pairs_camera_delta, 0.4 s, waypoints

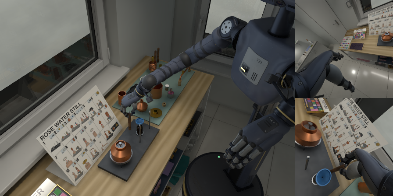R -97 88 1314, -3 75 66, -98 11 -18, 6, tips 14 35 124, 24 56 125, 6 55 125, -10 43 56, -22 42 51. L 272 147 679, -1 74 67, 94 -21 26, 96, tips 15 12 123, 21 -106 124, 4 -106 125, -13 -107 122, -28 -104 102. Base. Camera 1077, 2 -75 -66

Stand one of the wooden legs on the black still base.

R: position x=+0 y=+0 z=+0 grip=+5 thumb thumb_x=+0 thumb_y=-3 thumb_z=+0 index index_x=+0 index_y=+3 index_z=+0 middle middle_x=+0 middle_y=+3 middle_z=+0 ring ring_x=+0 ring_y=-1 ring_z=+1 little little_x=+1 little_y=-1 little_z=+1 | L: position x=+0 y=+0 z=+0 | base forward=+0 left=+0 turn_left=+0.0
